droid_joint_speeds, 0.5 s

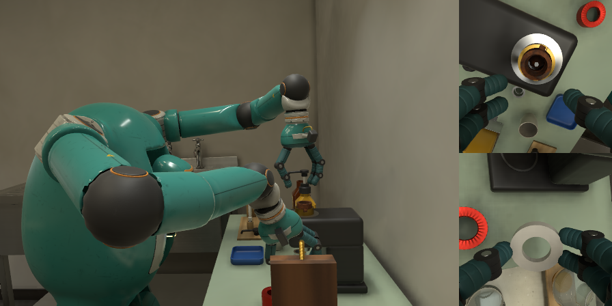R joints 61 67 -61 121 -117 58 -111, 459 -146 124, 38 34 -86, 92 -4 39, 40, tips 0 -29 145, 12 28 146, -12 27 146. L joints 96 32 -61 82 -90 101 -90, 480 12 273, 3 -2 -100, -94 -34 -2, 50, tips 0 34 145, 12 -33 146, -12 -33 147. Torso joints 485. Base. Camera 394 -867 460, -10 99 -12, 99 10 -6

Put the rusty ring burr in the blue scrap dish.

[0.00, 0.00, 0.00, 0.00, 0.00, 0.00, 0.00, 0.80, 0.000, 0.000, 0.000, 0.000, 0.000, 0.000, 0.000, 0.000, 0.000, 0.02, -0.11, -0.04, -0.16, -0.01, 0.00, -0.17, 0.60, 0.000, 0.000, 0.000, 0.000, 0.000, 0.000, 0.000, 0.000, 0.000, 0.000, 0.000, 0.000, 0.000]
